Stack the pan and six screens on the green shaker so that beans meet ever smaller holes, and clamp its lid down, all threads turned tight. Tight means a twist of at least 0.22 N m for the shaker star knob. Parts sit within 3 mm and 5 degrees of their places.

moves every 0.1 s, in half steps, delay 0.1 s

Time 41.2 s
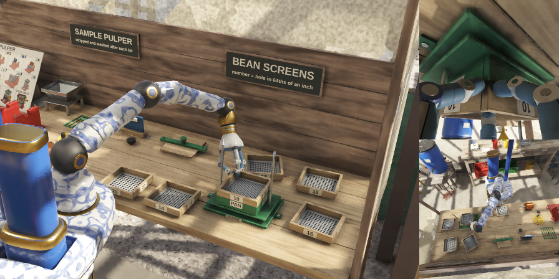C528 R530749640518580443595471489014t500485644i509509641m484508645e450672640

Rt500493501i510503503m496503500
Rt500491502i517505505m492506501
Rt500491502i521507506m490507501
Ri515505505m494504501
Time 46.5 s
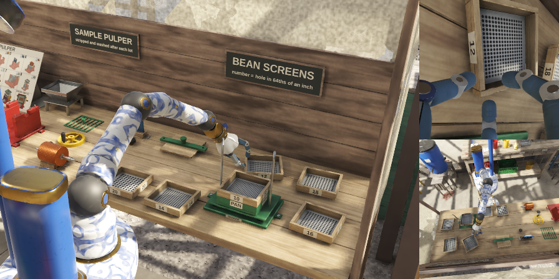C528 R539749665559577525573462443034t500475647i522512647m478513646e448666600

B492493500
hold
hold
hold
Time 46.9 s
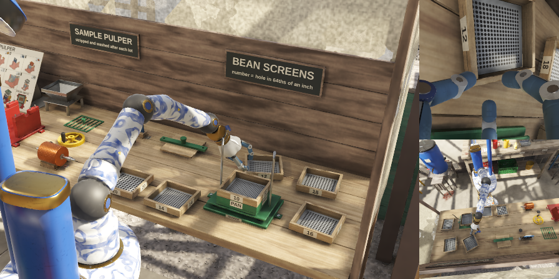C528 R540749663559577525573462443034t500475647i522512647m478513646e449666597

hold
hold
R500502500
R504518501
R507536505
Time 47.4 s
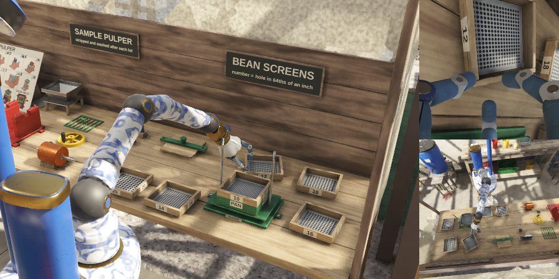C528 R540750663559577525573462443034t500475647i522512647m478513646e449667598

R509546505500498500500
R507544505
R506538502
R506532502t500503500i497499500m502499500
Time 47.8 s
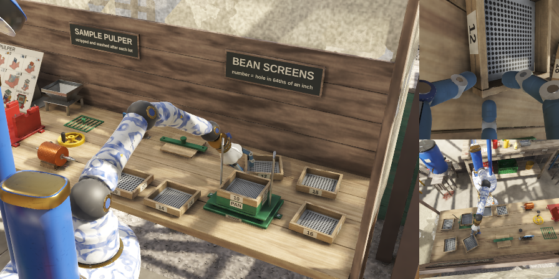C528 R542759664559577525574462444034t500475647i522512647m478513646e452674599

R503522499t500505500i496498500m504498500
R501512498i496498500
Rt500503499i497498499m503498499
R499502497t500505498i493496497m507496497
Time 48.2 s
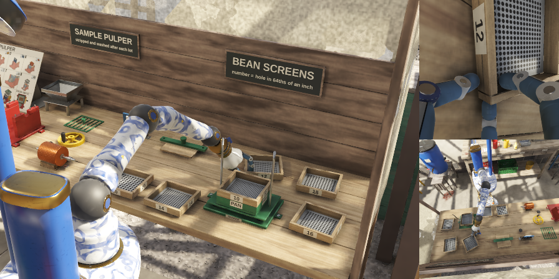C528 R542763664559577526574462444026t500480646i518511647m482511646e452676600

Rt500506498i492495497m507496497
Rt500506498i492496497m507496497
Rt500505498i494497497m506496497
R500494500t500506498i493496497m507496497
R500484500i492496496m508495496
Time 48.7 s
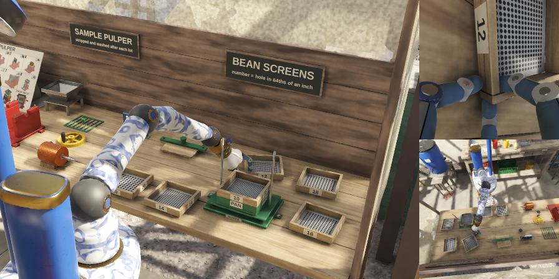C528 R542763664559577526574462444017t500483645i513508645m485508645e452675600

R500470500t500507497i491495496m509495496
R500458500t500508496i489495494m510494495
R500456500t500509496i488494493m511493494
R500458500t500509496i486493492
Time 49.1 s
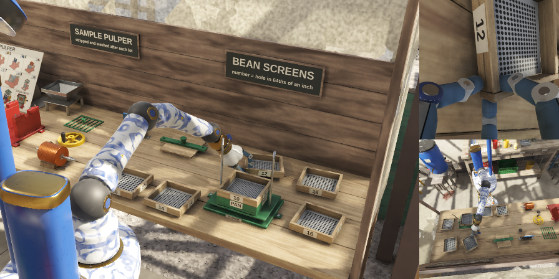C528 R542757664559577525574462444016t500484645i514508646m487508644e452671598

R500468500t500509496i484493491m512493494
R500482500t500510495i483492490m513492493
Rt500511495m514492492
Ri482491489m515491492
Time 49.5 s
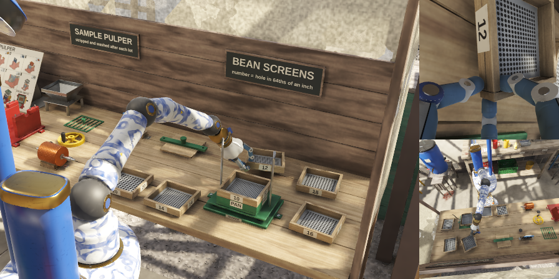C528 R542752664559577525574462444015t500485645i514507645m487508644e451669598

Rt500512494i481491488m516491491
R498482495503502499500t500513494i480490487m517490490
R493454489503504497500t500513493i479489486m518490489
R490422481503506497500t500514493i478489485m519489488
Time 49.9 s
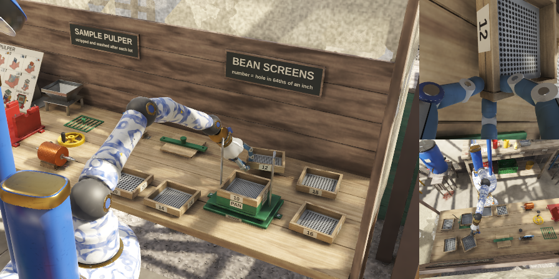C528 R542749663559577525573462443014t500486645i513508645m487508644e450666597

R487400476503510497500i477488484m520489487
R486390474503510497500t500515492m521489487
R484388473503510497500
R484386467503512497500
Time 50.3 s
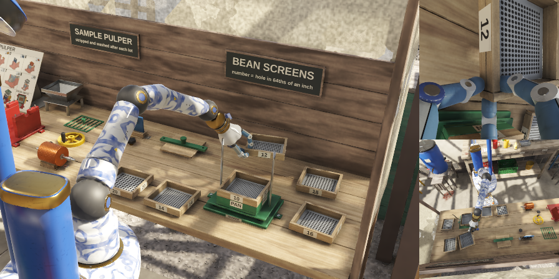C528 R539729658562575523569463438013t500486644i513507645m487508644e443652592

R481390459501512496500
R476396449501512496500
R467408437503514497500
R461424424503514497500i476488483
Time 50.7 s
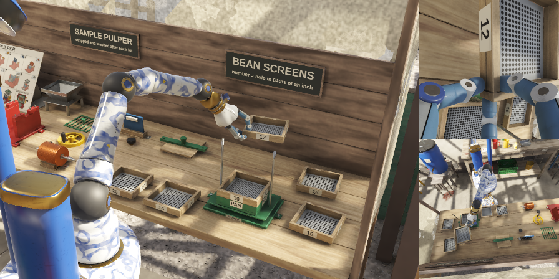C528 R535709651564574520564463433013t500486644i513508645m487508644e436643586

R457440414503514497500
R452456402502514494500
R450474397501514496500
R448492396501512496500
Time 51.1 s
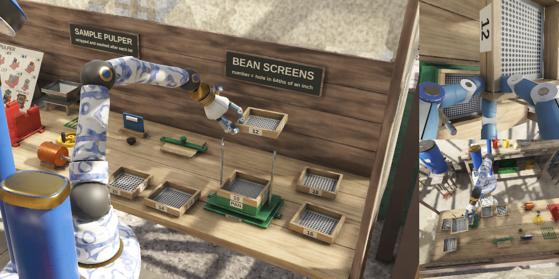C528 R525696631568572516556464426013t500486644i513508645m487508644e420628570

R451504399501512496500
R458526415501510498500
R470552440499508497500
R486582469
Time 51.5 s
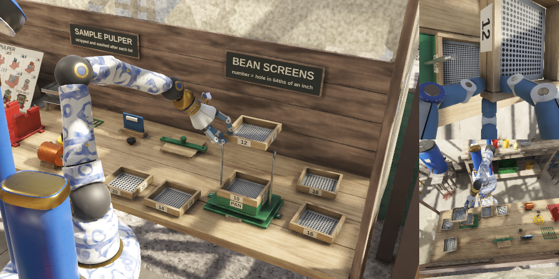C528 R517697613569571513551465422013t500486644i513508645m487508644e411624561

R493602489
R498612495t500513493m521490487
R499610497
R499598497
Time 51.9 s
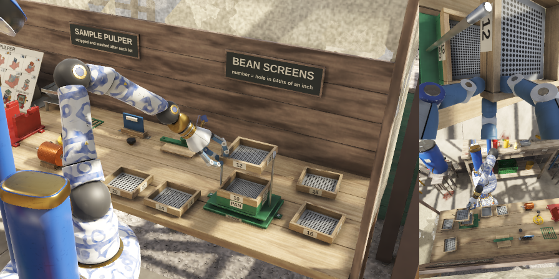C528 R515720609570570511549463421013t500486644i513508645m487508644e410633574

R498574499
R499546497
R498520499
Ri475488482m522491487
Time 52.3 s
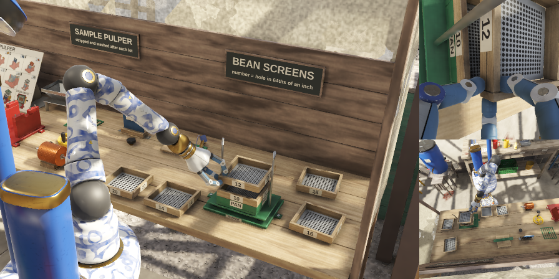C528 R515734609570570511549463421013t500486644i513508645m487508644e412638581

hold
hold
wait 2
R502496501
hold
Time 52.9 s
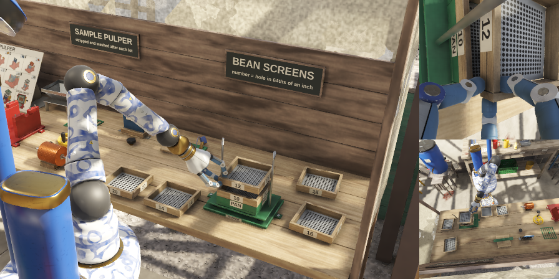C528 R515734609570571511550464421013t500487644i513508645m487508644e412638581

hold
hold
R497502501498500506500
R495506502496500511500
R495508502495500515500
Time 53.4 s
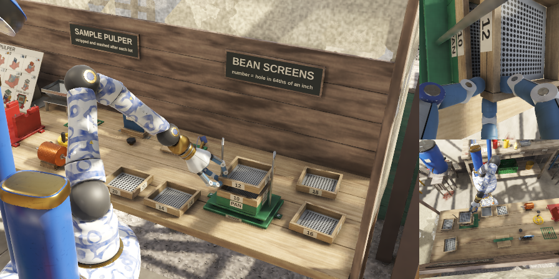C528 R515734609568573511551464421013t500487644i513508645m487508644e415636580

R495508502493498514500
R497506503t500512494i475488481m522492487
R499506502
R504506501
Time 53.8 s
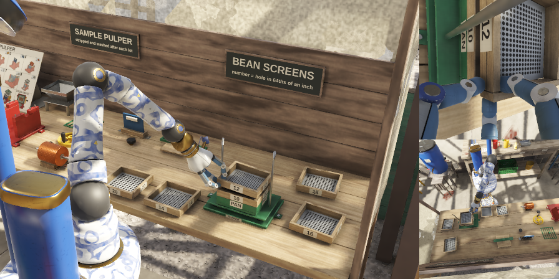C528 R514736610562578508554465423013t500487644i513508645m487508644e419635578

R506504502
R508500503
R506502502
R503508499502500494500
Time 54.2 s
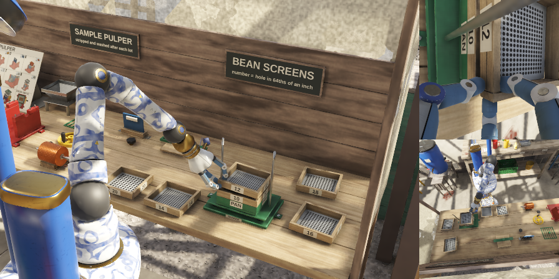C528 R515738610562578508554465423013t500487644i513508645m487508644e421635579

R499512497503500491500
R496512499503500491500
R496510501503500492500
R494506498
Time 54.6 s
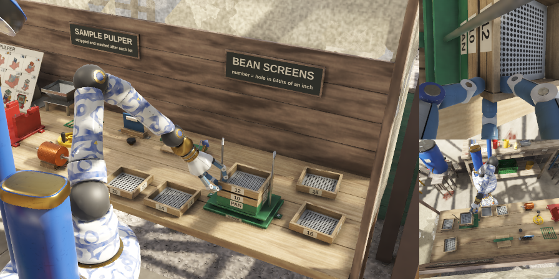C528 R515740610565575509552464423013t500487644i513508645m487508644e417639582

R496502499t500509496i480491487m517494491
R499500497500500500500t500503499i493497497m506498498
R500500500t500499500i501500500m499500500
Rt500499500i501500500m499501500
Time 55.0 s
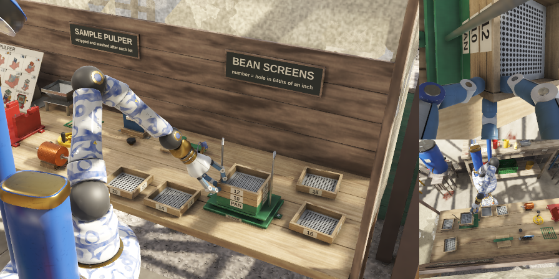C528 R514741610565575509552464423014t500486645i513508646m487508645e417639583

Rt500498500i501501500m498501500
Rt500498500i501501499m498501500
Rt500493500i505503499m494503500
Rt500490501i509505500m492504501
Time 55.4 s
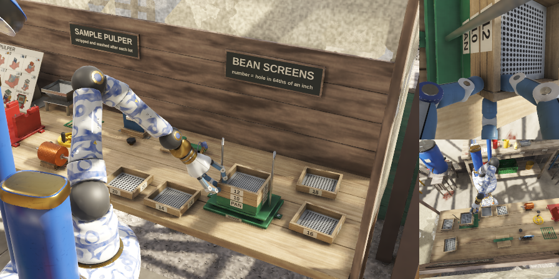C528 R514741610566575510552464423019t500484645i516509646m485509645e417639583

Ri509505500
Rt500494501i505503501
Rt500497501m498501501
R502496501i500500501
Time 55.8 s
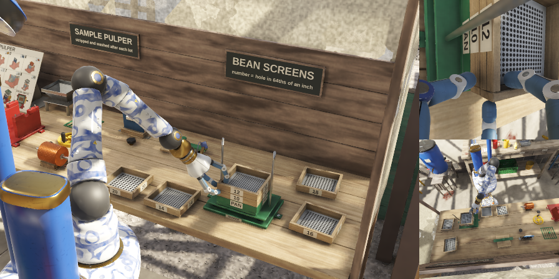C528 R514741610566575510552464423037t500474646i524514646m478513646e416639583

R504494501m499501501
hold
hold
hold
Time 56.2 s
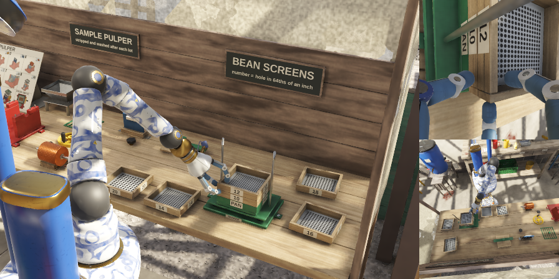C528 R515740610566575509552464423039t500473646i524514647m476514647e417639583

hold
hold
hold
R501500498
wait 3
R498476499t500501500i498498499m503498499
R499454497t500508498i489493496m511493496
R498458489497498503500t500502500i497498499m503498499e504468465
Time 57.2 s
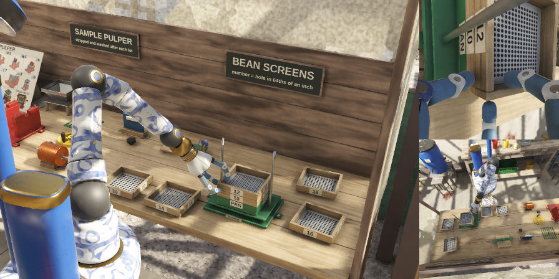C528 R514735610566575510552464423033t500474646i521512646m479512646e416636580

R496480477489496507500t500509497i489494496m511494496e515472469
R491500461481492512500t500497501i504503502m495503502
R487510447477488517500t500497501
R484514439475486521500
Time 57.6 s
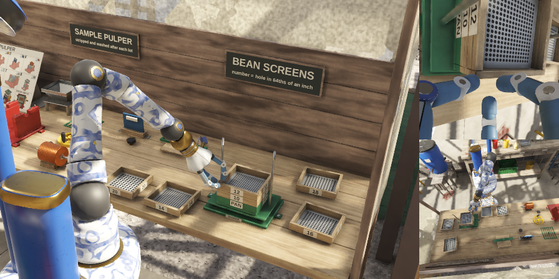C528 R512734602559581504559460430028t500476646i519511645m481511645e421630573

R481516440474484525500
R480514450476482525500
R480512456478482526500
R476512460482480527500
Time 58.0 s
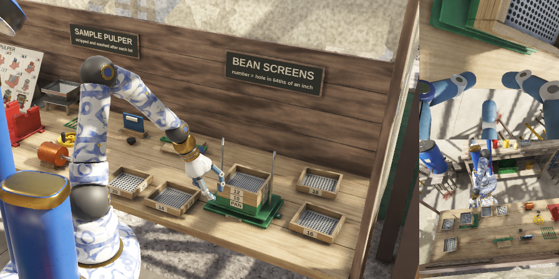C528 R508738591544589495574460446034t500475646i521513646m478513646e430625564

R472512460485478529500
R465514462489476530500
R460516464493476531500
R457516472497476531500
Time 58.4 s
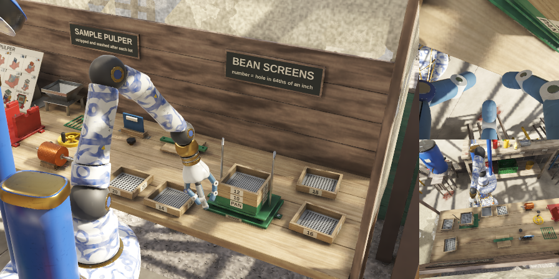C528 R500742582526596493589473462034t500475646i521513646m478513646e437622556

R455514477500476530500
R453514483502474529500
R453514487504474529500
R456514493508472526500
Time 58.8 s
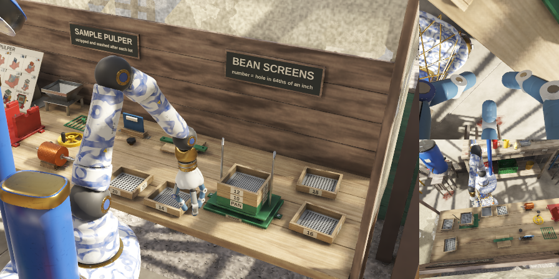C528 R491744579509599496597490477034t500475646i521513646m478513646e441620552

R460514500513472522500
R461512507518472521500
R464512512518472521500
R469512514520472520500
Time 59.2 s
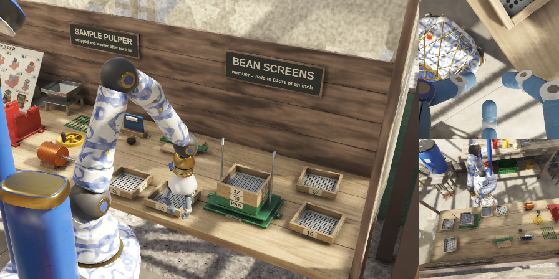C528 R481748580491599507600509500034t500475646i521513646m478513646e446620548

R472510518522472516500
R478508520526472511500
R483508524529474508500
R489506524530474505500
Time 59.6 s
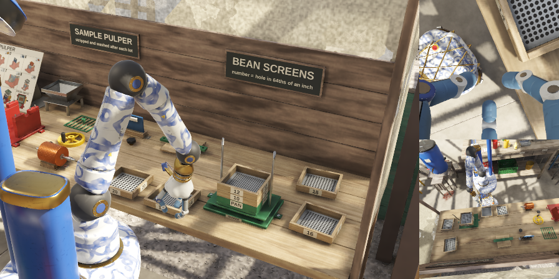C528 R476750584479596521596516522034t500475646i521513646m478513646e452622546

R493504525532476501500
R496504522532476499500
R501502520531476496500
R504500518532478493500
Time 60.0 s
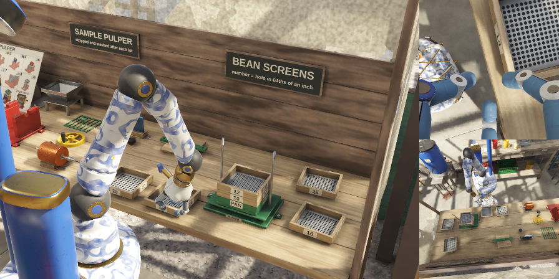C528 R475751590475589537591509541034t500475646i521513646m478513646e458623543

R507500517532478488500e536510471
R512498515531480486500e534512470
R514498516531480486500
R515496516530482481500
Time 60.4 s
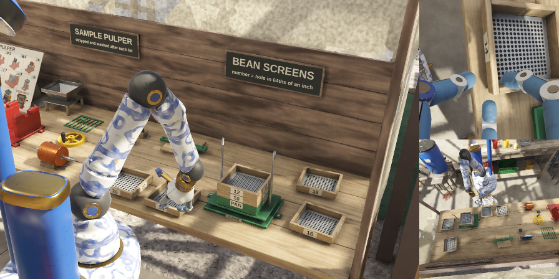C528 R477751594476582552584490554034t500475646i521513646m478513646e465626537

R518496515528484480500
R519496513524486481500
R515496512518488485500
R510496508512492490500
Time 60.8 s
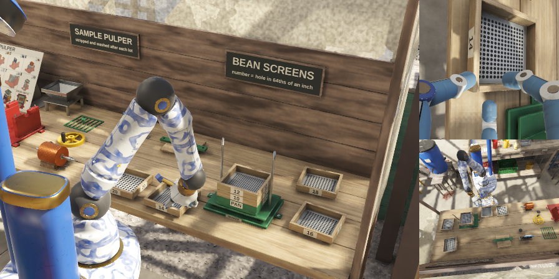C528 R480750597479575563575471559034t500475646i521513646m478513646e470628534

R507498505509496493500
hold
R502500501
hold
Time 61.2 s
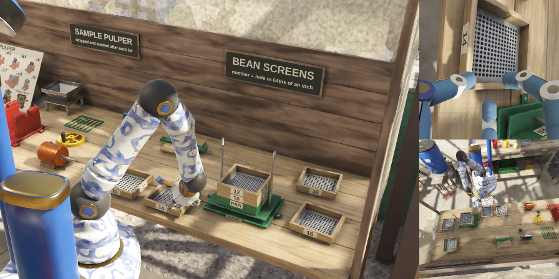C528 R481749597481573565573466559034t500475646i521513646m478513646e471628533

hold
R497520497
R496542494501498498500
R497550497
R497546501
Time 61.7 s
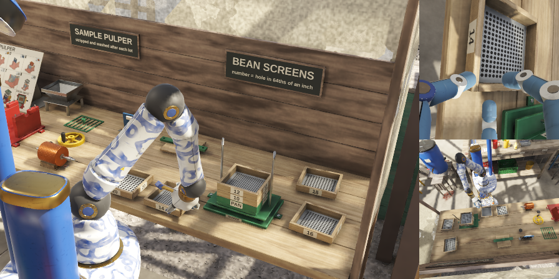C528 R481756597480573565572466560034t500475646i521513646m478513646e478633533

R499542504
R498538506t500502500i498499500m502499500
R499524502t500504500i496497500m504498500
R501512498t500504500
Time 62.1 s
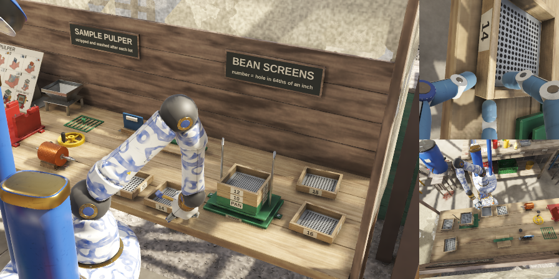C528 R480764598480573565572466560031t500476646i520512646m479512647e484640534

Rt500501500i499499500m501499500
Rt500505498i493496497m507495497
Rt500510496i486492493m514492493
Rt500515493i480489488m520488488
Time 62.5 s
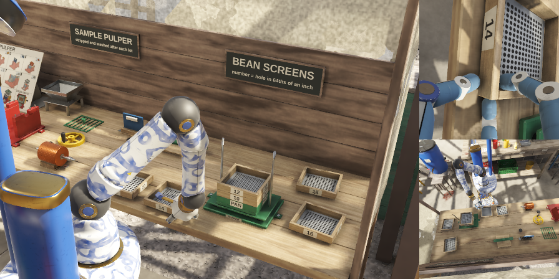C528 R480764597480573565572466560018t500482645i515508645m486508644e485640534

Ri483491490m516491490
Rt500508496i488494493m512493493
R498498499
R498490499
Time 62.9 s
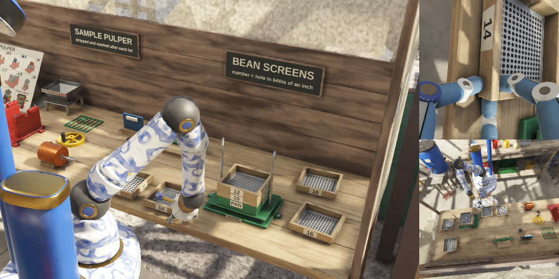C528 R480765597480574565572466560015t500484644i514507644m487508644e484640534

R498478499t500508497
R500466500
R500458500
R498456499
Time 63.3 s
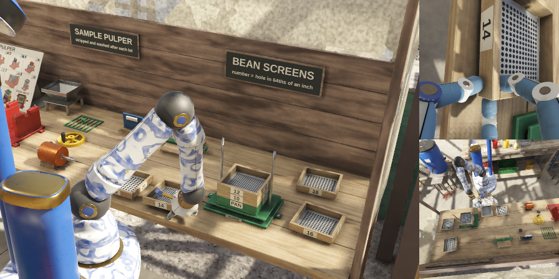C528 R480758597481574565572466560015t500484644i514507645m486508644e479635534

R498460499t500510495i484493491m514492492
R500476500t500511494i482492489m516490490
Rt500513493i480490487m518489489
hold
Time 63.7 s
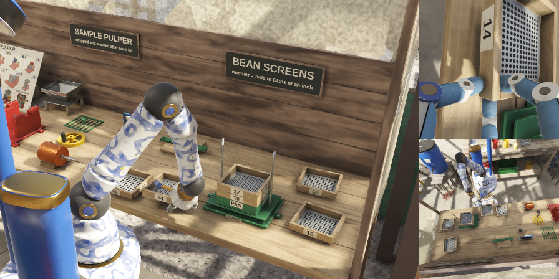C528 R480753597481574565572466560015t500485644i514507645m487508644e474630533

Rt500512494
R503496499
R514476490504500501500
R530454483
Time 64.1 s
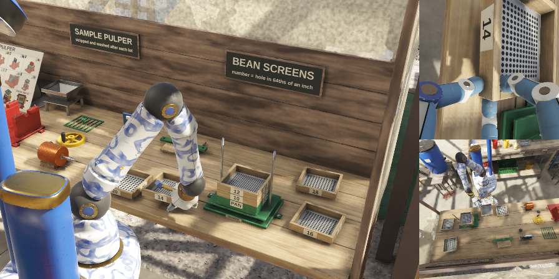C528 R481752597481573565572466560014t500485644i514507645m487508644e473630533

R544432478
R553422472502502501500
R562420469504502499500
R569424463i480491487
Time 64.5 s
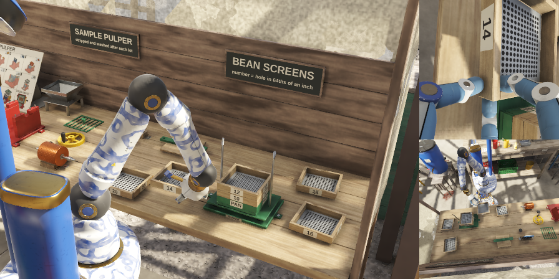C528 R490738592481573566573465559014t500485644i514507645m487508644e465624530

R578438460504500501500
R585450458504502501500
R590468456504502499500
R595480454504502499500
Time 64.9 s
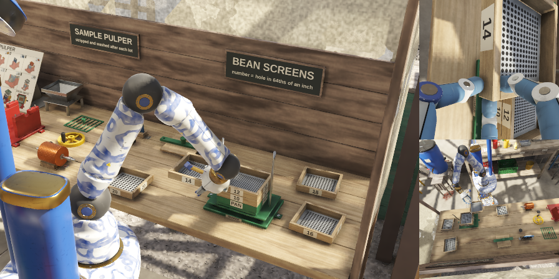C528 R509726582482571568573464558014t500485644i513507645m487508644e464624526

R596490452504502499500
R595496454504502499500
R586500467504502499500
R576502489504502499500
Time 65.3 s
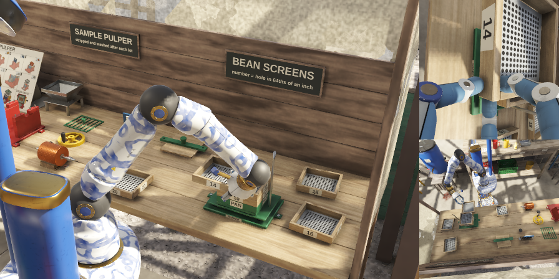C528 R527725573483570569574463556014t500485644i513507645m487508644e472629524

R560504528
R550506563
R544508584
R543508586i479491487
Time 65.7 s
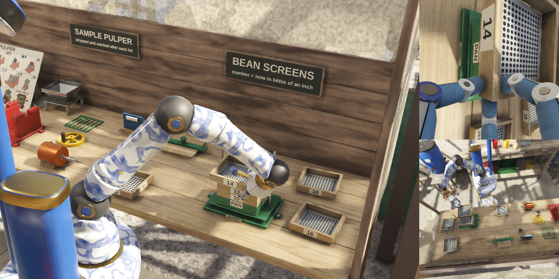C528 R540726583483570570574462556014t500485644i513507645m487508644e484638527

R534504572
R521502552
R511500527
hold
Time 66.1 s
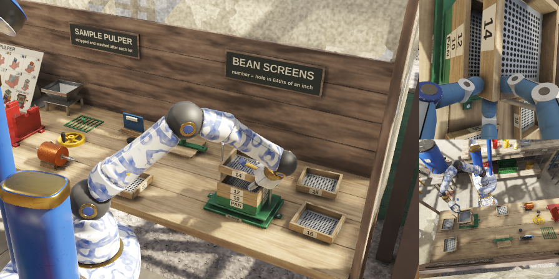C528 R546727594483570570574462556014t500485644i513508645m487508644e488643532

R499498502
hold
hold
hold
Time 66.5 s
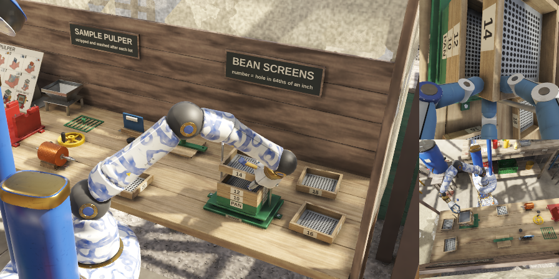C528 R546727595483570570574462556014t500485644i513508645m487508644e488643532

R498508495497502497500
R496516492491504495500
R495520492488504491500
R495520492488502491500
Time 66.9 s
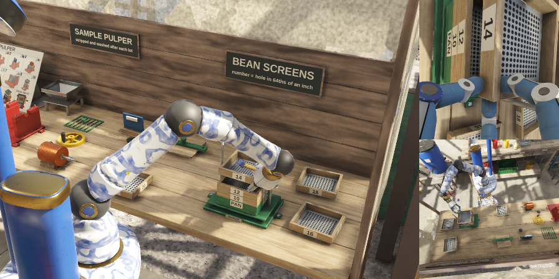C528 R546730593488574566574462556014t500485644i513508645m487507644e486641533

R496516494
R499510497
R499506502
R498502506
